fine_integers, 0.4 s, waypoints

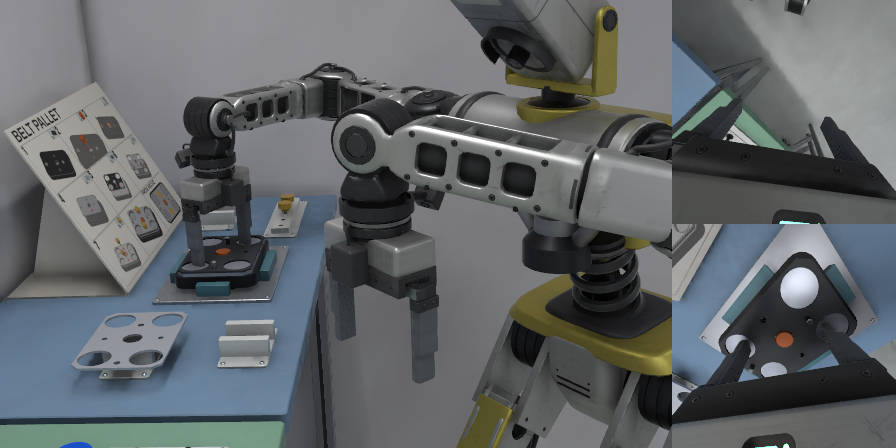R 302 -449 898, 0 0 -100, -94 -33 0, 99. L 437 129 982, 0 0 -100, 0 100 0, 110. Base. Camera 919 752 1373, -54 -78 -32, -81 59 -5
30234,-44870,89797,25586,-18211,35,9945,43693,12861,98175,-13,31410,-9,11000,0,0,0

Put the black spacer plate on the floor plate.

30629,-44475,91780,25584,-18217,28,9949,43698,12843,98176,-10,31411,-1,11000,-2,2,1
